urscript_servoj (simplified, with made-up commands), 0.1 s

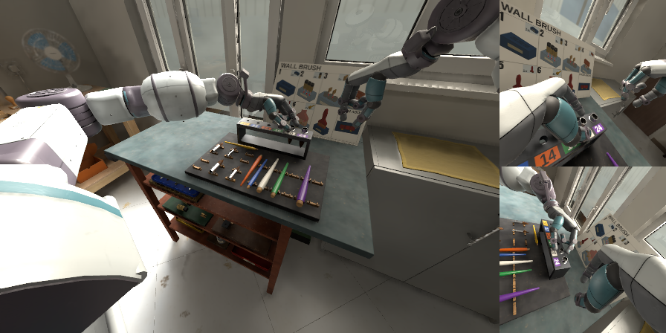R joints 131 16 -75 85 91 -69 4, 771 189 186, -1 0 -100, 41 91 0, 13, tips 22 34 153, 23 81 155, 8 55 93. L joints 101 84 -64 107 128 -35 23, 728 357 121, 3 -84 -54, -100 -3 -1, 15, tips 21 -33 153, 23 -83 155, 9 -55 91. Torso joints 270. Camera 240 61 388, 53 55 -64, 72 -69 0
right: servoj([2.2881, 0.2830, -1.3143, 1.4899, 1.5874, -1.2100, 0.0757])
right: rq_move(227)
right: set_thumb([0.022, 0.034, 0.153])
right: set_index([0.023, 0.081, 0.155])
right: set_middle([0.008, 0.055, 0.093])
left: servoj([1.7657, 1.4645, -1.1255, 1.8589, 2.2359, -0.6107, 0.3959])
left: rq_move(223)
left: set_thumb([0.021, -0.033, 0.153])
left: set_index([0.023, -0.083, 0.155])
left: set_middle([0.009, -0.055, 0.091])
set_torso([0.270])

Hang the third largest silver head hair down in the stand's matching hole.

right: set_index([0.023, 0.081, 0.154])
left: servoj([1.7680, 1.4646, -1.1236, 1.8592, 2.2335, -0.6135, 0.4005])
left: rq_move(225)
left: set_thumb([0.021, -0.034, 0.153])
left: set_index([0.023, -0.082, 0.155])
left: set_middle([0.009, -0.055, 0.093])
